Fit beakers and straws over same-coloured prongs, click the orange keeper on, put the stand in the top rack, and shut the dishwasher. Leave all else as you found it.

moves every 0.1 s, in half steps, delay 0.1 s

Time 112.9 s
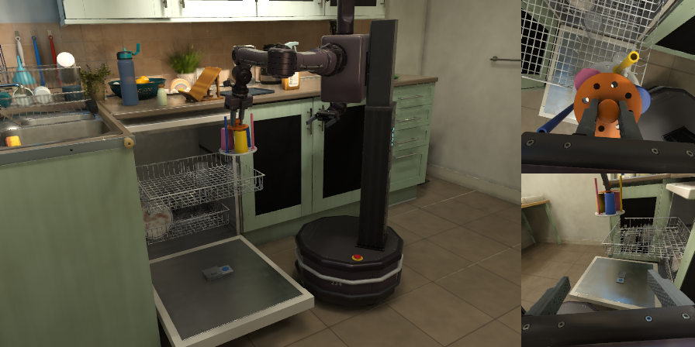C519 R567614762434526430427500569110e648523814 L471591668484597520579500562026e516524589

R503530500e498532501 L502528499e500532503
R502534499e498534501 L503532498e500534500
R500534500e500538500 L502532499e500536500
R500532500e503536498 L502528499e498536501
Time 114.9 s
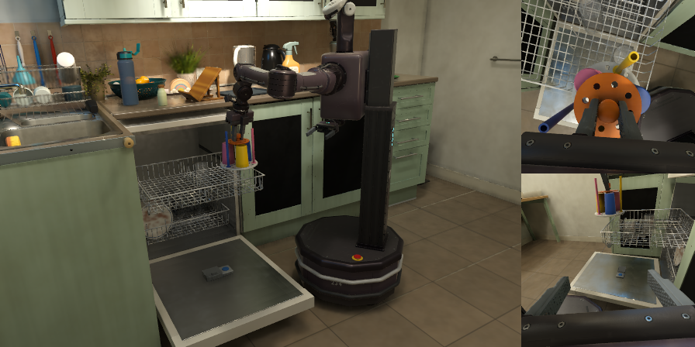C519 R567628762434526430427500569110e649536814 L471605668484597520579500562026e516538589

hold
hold
hold
hold
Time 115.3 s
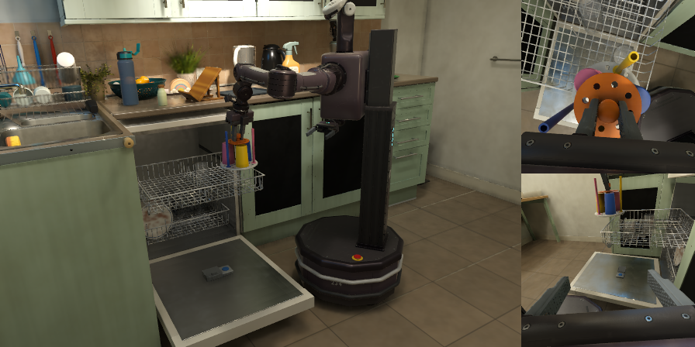C519 R567628762434526430427500569110e649536814 L471605668484597520579500562026e516538589

hold
hold
hold
hold
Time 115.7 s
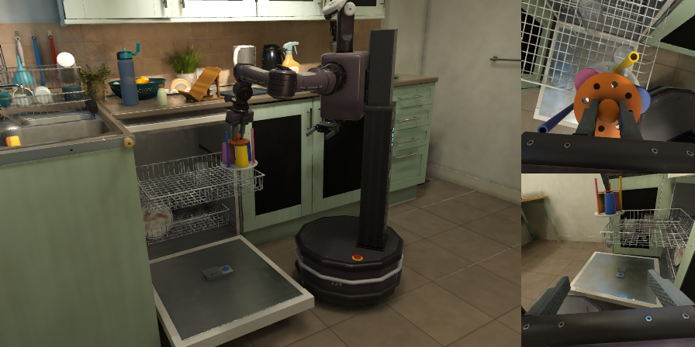C519 R567628762434526430427500569110e649536814 L471605668484597520579500562026e516538589

hold
L478496494500490500500
L452498489500480500500
L430498488500472500500
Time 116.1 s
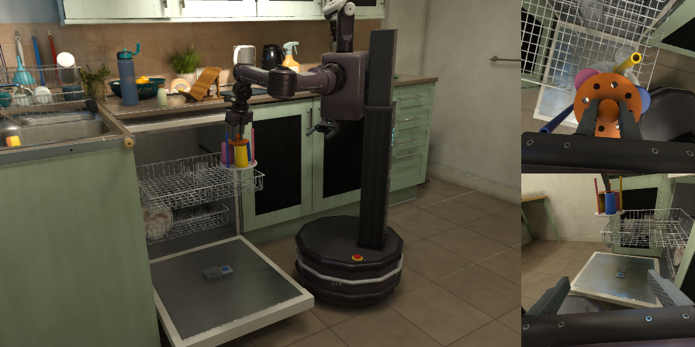C519 R567628762434526430427500569110e649536814 L467605667483597519575500566026e514538591

L416498486500466500500
L411498485501464502500
L412498484500462503500
L414496483498462501500
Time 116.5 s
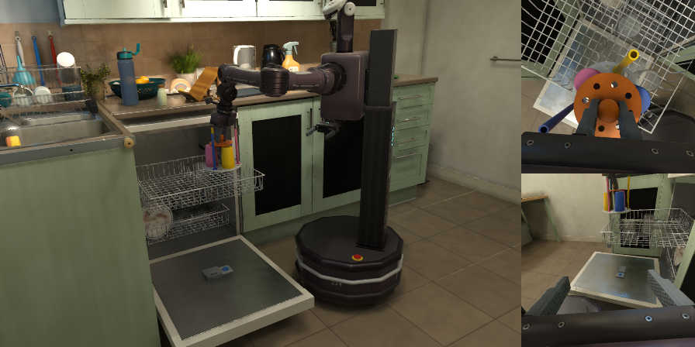C519 R567628762434526430427500569110e649536814 L448606664479597515556500583026e507537598

L412496484500464500500
L412496484501464502500e462486552
L412496484500462503500e463486556
L412496484500462503500e463482564
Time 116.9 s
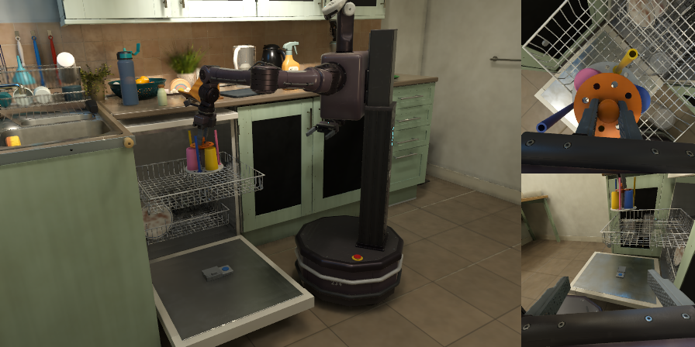C519 R567628762434526430427500569110e649536814 L428607661476597508530500595026e499534609

L415500484500464500500e461486575
L415504484500466503500e460498583
L423518485500468503500e462510589
L450542490500478500500
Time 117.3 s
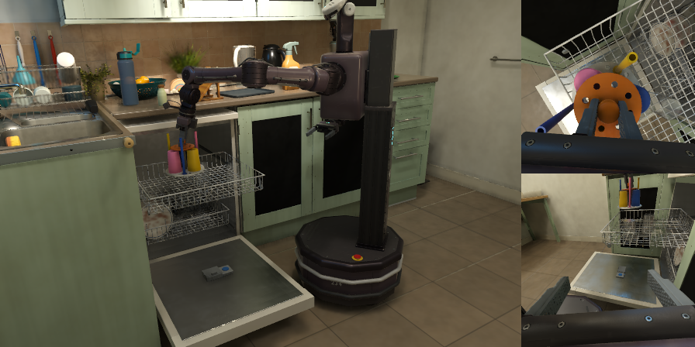C519 R567628762434526430427500569110e649536813 L408609657475597501503500600026e491534626

L479564496500490500500
L496576495498496501500
L502574496
L503570500
